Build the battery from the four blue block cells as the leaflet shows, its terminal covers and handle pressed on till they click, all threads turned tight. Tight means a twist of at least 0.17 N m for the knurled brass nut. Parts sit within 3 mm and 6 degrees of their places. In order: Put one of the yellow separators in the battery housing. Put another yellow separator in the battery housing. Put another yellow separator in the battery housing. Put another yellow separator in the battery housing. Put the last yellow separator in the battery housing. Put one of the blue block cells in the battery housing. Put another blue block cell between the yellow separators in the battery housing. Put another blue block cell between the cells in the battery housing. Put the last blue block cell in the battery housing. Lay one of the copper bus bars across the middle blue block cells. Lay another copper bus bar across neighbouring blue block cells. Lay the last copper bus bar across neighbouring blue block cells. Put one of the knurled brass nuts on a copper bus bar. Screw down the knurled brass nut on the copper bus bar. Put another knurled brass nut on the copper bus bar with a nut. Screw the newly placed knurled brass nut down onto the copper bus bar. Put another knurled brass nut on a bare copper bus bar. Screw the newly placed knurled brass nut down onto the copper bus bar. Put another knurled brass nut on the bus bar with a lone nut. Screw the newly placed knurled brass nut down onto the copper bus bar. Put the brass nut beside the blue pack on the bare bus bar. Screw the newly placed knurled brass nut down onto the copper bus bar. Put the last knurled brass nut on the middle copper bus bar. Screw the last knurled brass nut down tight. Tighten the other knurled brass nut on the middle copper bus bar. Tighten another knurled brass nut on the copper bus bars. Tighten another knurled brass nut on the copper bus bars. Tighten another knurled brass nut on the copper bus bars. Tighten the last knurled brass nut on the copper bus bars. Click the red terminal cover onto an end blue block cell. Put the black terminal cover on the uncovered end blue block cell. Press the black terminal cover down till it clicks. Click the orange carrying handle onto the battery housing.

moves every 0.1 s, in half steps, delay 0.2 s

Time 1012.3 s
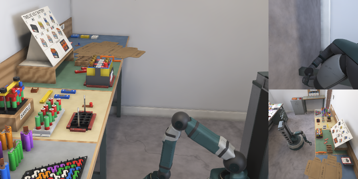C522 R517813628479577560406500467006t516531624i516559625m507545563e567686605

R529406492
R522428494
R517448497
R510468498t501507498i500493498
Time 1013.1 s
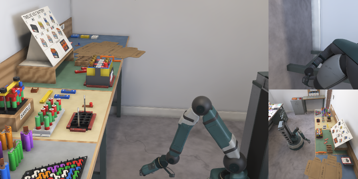C522 R525786625479578560406501467007t516530624i516560625m507545563e590659596

R500498500
R500492500e500494500
R500486500e499486501
R500478500e497478500
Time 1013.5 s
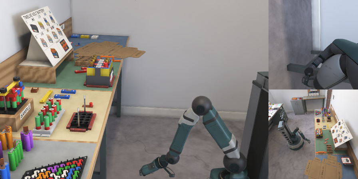C522 R525786625479578560406501467007t516530624i516560625m507545565e590659596

R500472500e499472501
R500464500e499464501
R500458500e499458501
R500452500e501454499
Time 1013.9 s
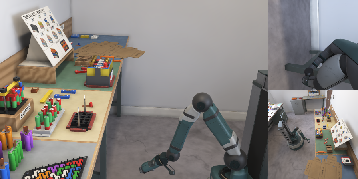C522 R525782625479578560406501467007t516530624i516560625m507545565e590655596

R500446500e508450497
R500450500e507452498
R500452500e504454498
R500456500e500456500
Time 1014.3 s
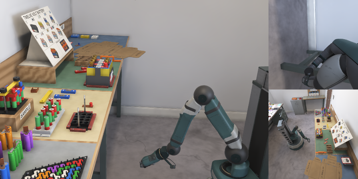C522 R525770625479578560406501467007t516530624i516560625m507545565e590645596

R500456500e499458501
R500458500e499458501
R500456500e500456500
R500454500t499504499e500456500
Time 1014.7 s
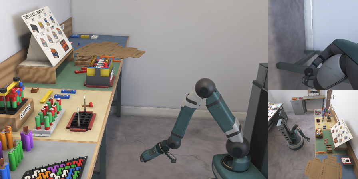C522 R525761625479578560406501467007t516530624i516560625m507545565e591636596

R500454500e500454500
R500456500e499456501
R500456500e500456500
R500456500e500458500
